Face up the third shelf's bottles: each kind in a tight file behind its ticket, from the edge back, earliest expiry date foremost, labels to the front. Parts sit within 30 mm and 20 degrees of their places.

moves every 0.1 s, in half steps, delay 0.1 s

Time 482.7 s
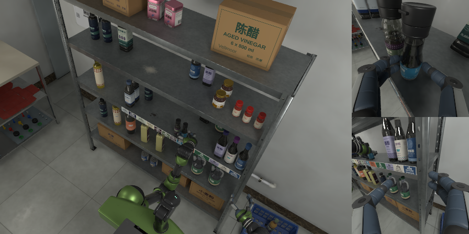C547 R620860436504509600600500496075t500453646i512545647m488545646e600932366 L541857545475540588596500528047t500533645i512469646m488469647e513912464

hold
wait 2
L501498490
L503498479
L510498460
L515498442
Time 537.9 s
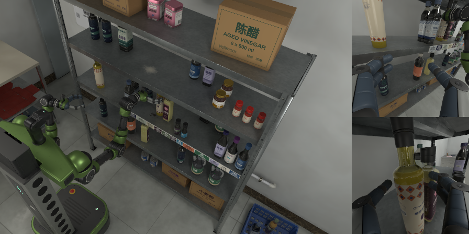C547 R496821597599500511511501401076t500453646i512546647m488546647e425896535 L354860611591508540540500408074t500546646i512455647m488455647e296932566

R491498496 L505506497500494500500t500504500i500496500m500496500
R478498495 L512516497500488500500
R456498490 L524532497500476500500
R438498487 L532546499502466499500i500498500
R424498484 L543558504502458499500
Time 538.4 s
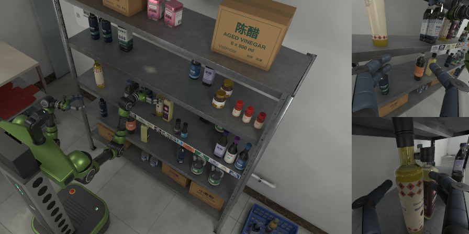C547 R493821597599500511511501401076t500453645i512546647m488546647e423897536 L356862612589508546546500411081t500550646i512452647m488452647e297934562

R417498481 L550564508502454499500
R417498477 L556566514502454499500
R416498472 L558568518503454498500
R417498470500500500500 L556568514503452498500
R417500470 L552568507503452498500
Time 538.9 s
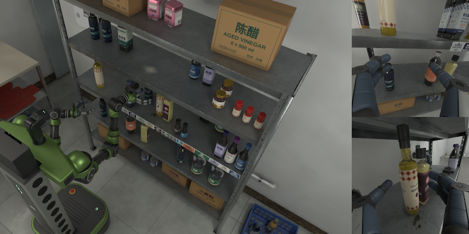C547 R476820593599500511511501401076t500453645i512546647m488546647e413900537 L366875615570506571572500430082t500550646i512451647m488451647e302942539

R417500470 L544568496502452499500
R417498470 L538568485502452499500
R417500470498500501500 L534568479502452499500
R417500470 L533568477504452500500
R420500470 L534568483504454500500
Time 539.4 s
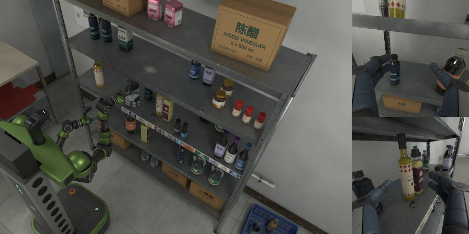C547 R458820587599500512512500401076t500453645i512546647m488546647e401903538 L375890615540505591592500460082t500550646i512451647m488451647e297944520

R425502472500498500500 L537566488504454500500
R443508474500490500500 L543566494504454500500
R467518478501482502500 L546564497504452500500
R498528482499470503500 L548564501504452500500
R522538486499460503500 L546564502503452501500
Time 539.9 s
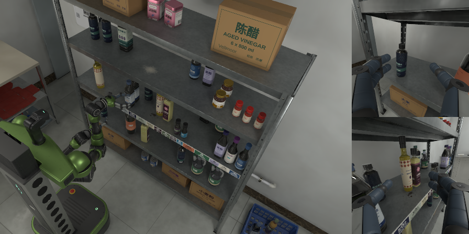C547 R444822582599500517517500401076t500453645i512546647m488546647e391906537 L383905613507503600600500493082t500550646i512451647m488451647e296944519

R536542486499454503500 L540560510503456501500
R540544489499452503500 L531552523503460501500
R539544487499452503500 L513538551503470501500
R536544486499450503500 L494524577502480499500
R531544478498450501500 L476510600
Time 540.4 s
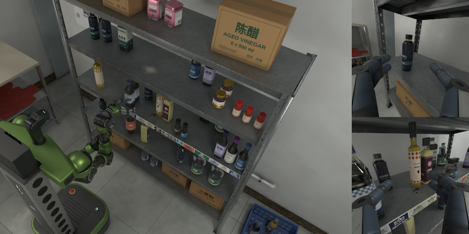C547 R450831581588502547547500412076t500453645i512546647m488546647e406915527 L390918617476500597597501524082t500550646i512451647m488451647e311943526

R526544470497450502500 L469502607
R520544461497450502500 L471500592
R516544454497450502500 L478498566
R510544449498450501500 L489498535500500500500
R505544440497450502500
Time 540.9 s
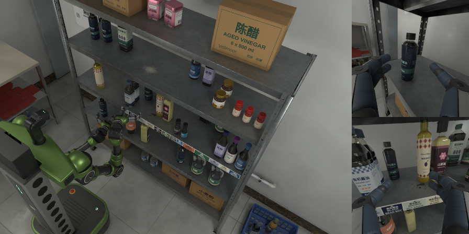C547 R456842574563505577577499437076t500453645i512546647m488546647e426924506 L385919638472500596596500528082t500550646i512451647m488451647e315942532

R498544430497450502500
R494546423497450502500
R489546419497450502500 L497498499
R489544419497450502500
R488542420498452501500
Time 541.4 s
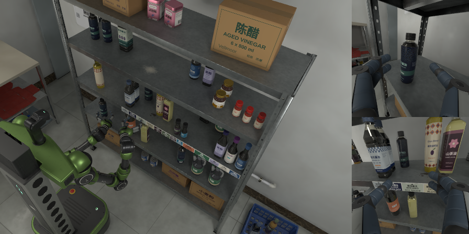C547 R455851561535507593593499464076t500453645i512546647m488546647e432929489 L385919639472500596596500528082t500550646i512451647m488451647e315942533

R491540425498454501500
R491532442498464501500
R493522459497474499500
R494512480497484499500
R496504490
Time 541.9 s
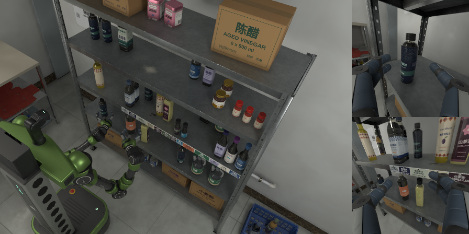C547 R453859547507508599600500493076t500453645i512546647m488546647e433932477 L385919639472500596596500528082t500550646i512451647m488451647e315942533

R498500497
hold
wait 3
R495498503 L498498501
hold
hold
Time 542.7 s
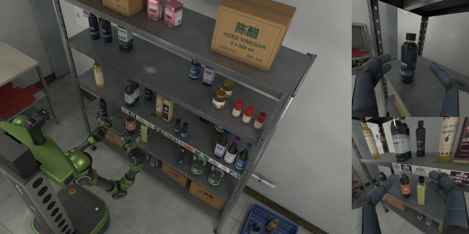C547 R452860545503509600600500497076t500453645i512546647m488546647e434932477 L385919639472500596596500528082t500550646i512451647m488451647e315942533

hold
hold
L495500508
L492500517
L485498533
L481498548
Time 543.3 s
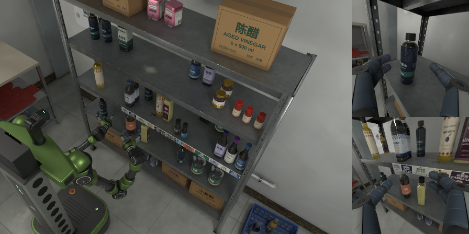C547 R452860546503509600600500497076t500453645i512546647m488546647e433932477 L384919642472500596596500528082t500550646i512451647m488451647e315941534

L479498556
L479500561
L480500555
L483498551
L484498546500502500500
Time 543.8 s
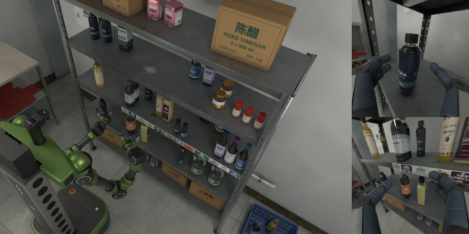C547 R452860546503509600600500497076t500453645i512546647m488546647e433932477 L380919653472500596596500528082t500550646i512451647m488451647e317940537

L485498543
L485498540
L487498536
L491498527
L493500519
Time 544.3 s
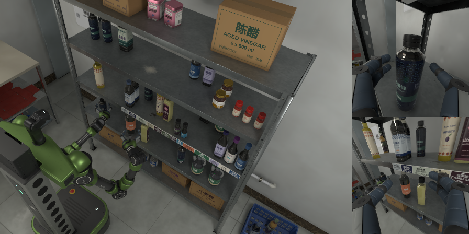C547 R452860546503509600600500497076t500453645i512546647m488546647e433932477 L377919662472500596596500528082t500550646i512451647m488451647e318939542

hold
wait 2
Lt500497500i500504500m500504500
Lt500496500i500505500m500505500
hold
Lt500496500i500505500m500505500
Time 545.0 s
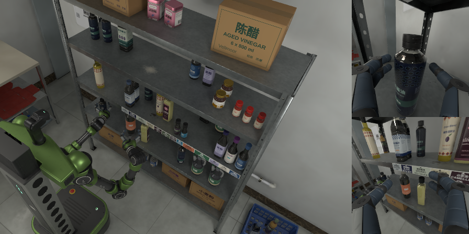C547 R452860546503509600600500497076t500453645i512546647m488546647e433932477 L377919663472500596596500527078t500548646i512454647m488454647e318939543

Lt500496500i500505500m500505500
Lt500496500i500505500m500505500
Lt500496500i500505500m500505500
Lt500495500i500505500m500505500
Li500505500m500505500
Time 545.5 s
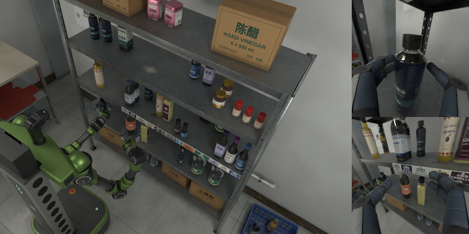C547 R452860546503509600600500497076t500453645i512546647m488546647e433932477 L377919663473500596596500527066t500543646i512460647m488460647e318939543

Lt500495500i500505500m500505500
Lt500495500i500499500m500499500
Lt500495500m500499500
Lt500494499i500505499m500505499
Lt500485496i500516497m500516497
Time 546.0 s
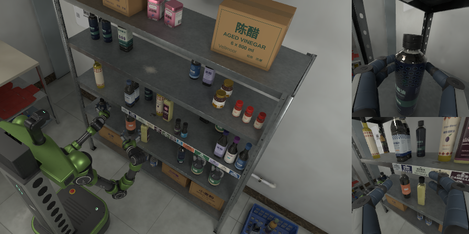C547 R452860546503509600600500497076t500453645i512546647m488546647e433932477 L377919663473500596596500527058t500537646i512462647m488462647e318939543

Lt500475493i500525495m500524495
Lt500473491i500525494m500525494
Lt500472491i500525494m500525494
L499494498
L499488498t500473492
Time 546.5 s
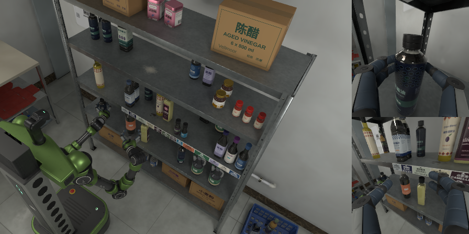C547 R452860546503509600600500497076t500453645i512546647m488546647e433932477 L377919663472500596596500528054t500535645i512464646m488464646e318939543

L499480498i500525494
L497470499502500499500
L497470499
L497474499
hold
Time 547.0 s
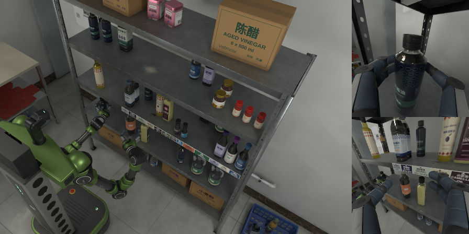C547 R452860546503509600600500497076t500453645i512546647m488546647e434932477 L377916663473500596596500527054t500535645i512464646m488464646e319939543

hold
L499494498
hold
hold
hold
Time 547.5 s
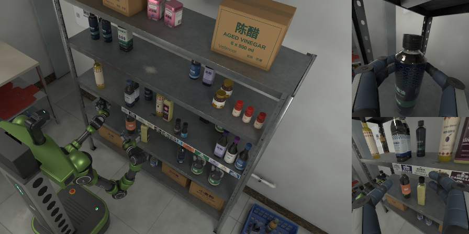C547 R452860546503509600600500497076t500453645i512546647m488546647e434932477 L377914663472500596596500528054t500535645i512464646m488464646e319938544

L501496490
L504496481
L509496461
L512496445
L518496424
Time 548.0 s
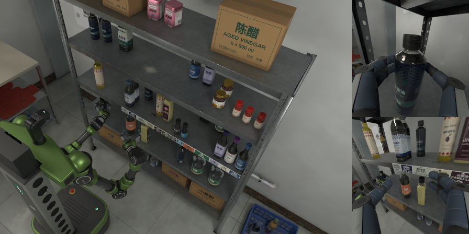C547 R452860546503509600600500497076t500453645i512546647m488546647e434932477 L378914661473500596596500527054t500535645i512464646m488464646e319939542

L524496411
L529496396
L530496386
L532496378
L531498376
